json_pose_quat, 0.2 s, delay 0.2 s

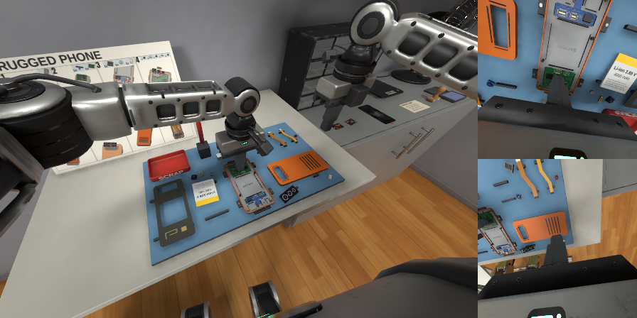R 407 -328 141, 0 0 -100, 16 -99 0, 0. L 425 -105 30, 0 0 -100, -15 99 0, 0. Base. Head -15 47. Camera 116 -20 406, 65 -17 -74, -26 -97 0
{"right": {"position": [0.407, -0.328, 0.141], "rotation": [0.002, 0.997, 0.078, 0.000], "gripper": 0.000}, "left": {"position": [0.425, -0.105, 0.030], "rotation": [0.001, -0.077, 0.997, 0.001], "gripper": 0.000}, "base": [0.000, 0.000, 0.000], "head": [-0.260, 0.828]}

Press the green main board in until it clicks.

{"right": {"rotation": [0.001, 0.997, 0.078, 0.000]}, "left": {"position": [0.423, -0.103, 0.028], "rotation": [0.001, -0.078, 0.997, 0.001]}, "head": [-0.262, 0.828]}
